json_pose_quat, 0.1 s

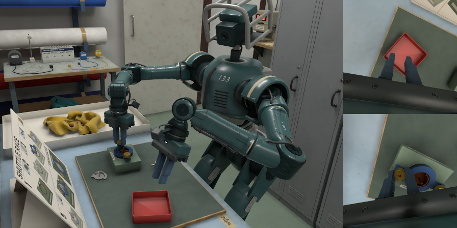R 492 -81 77, 0 1 -100, -53 85 1, 21. L 508 296 148, 37 5 -93, 14 -99 1, 22. Base. Camera 847 957 659, -45 -80 -39, -88 48 3
{"right": {"position": [0.492, -0.081, 0.077], "rotation": [0.001, 0.274, -0.962, -0.003], "gripper": 0.021}, "left": {"position": [0.508, 0.296, 0.148], "rotation": [0.011, -0.979, -0.072, -0.190], "gripper": 0.022}, "base": [0.000, 0.000, 0.000]}

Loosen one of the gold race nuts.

{"right": {"position": [0.492, -0.080, 0.077], "rotation": [-0.002, 0.320, -0.947, -0.009], "gripper": 0.036}}
